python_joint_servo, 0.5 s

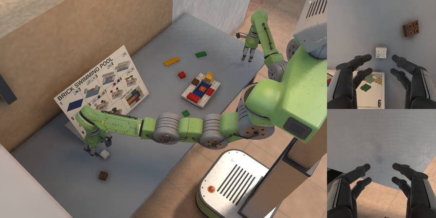R joints 38 -34 92 52 55 -141 84, 371 -422 71, 0 0 -100, 38 -92 0, 50, tips 19 -33 147, 18 33 147, -18 33 147, -18 -33 146. L joints 31 43 28 27 42 -121 -78, 590 504 64, 0 0 -100, -3 100 0, 45, tips 19 30 147, 18 -30 146, -18 -30 146, -18 30 147. Torso joints 627. Base. Camera -11 787 1249, 36 -44 -82, -77 -64 0
right.servo_j([0.662, -0.597, 1.603, 0.906, 0.960, -2.465, 1.472])
right.gripper.move(0.050)
right.move_thumb(0.019, -0.033, 0.147)
right.move_index(0.018, 0.033, 0.147)
right.move_middle(-0.018, 0.033, 0.147)
right.move_ring(-0.018, -0.033, 0.146)
left.servo_j([0.542, 0.754, 0.480, 0.480, 0.729, -2.118, -1.354])
left.gripper.move(0.045)
left.move_thumb(0.019, 0.030, 0.147)
left.move_index(0.018, -0.030, 0.146)
left.move_middle(-0.018, -0.030, 0.146)
left.move_ring(-0.018, 0.030, 0.147)
torso.move(0.627)
base.move(0.000, 0.000, 0.000)

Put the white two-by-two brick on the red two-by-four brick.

right.move_index(0.018, 0.032, 0.146)
right.move_middle(-0.018, 0.032, 0.147)
right.move_ring(-0.018, -0.033, 0.147)
left.servo_j([0.539, 0.764, 0.436, 0.481, 0.700, -2.068, -1.380])
left.move_index(0.018, -0.031, 0.146)
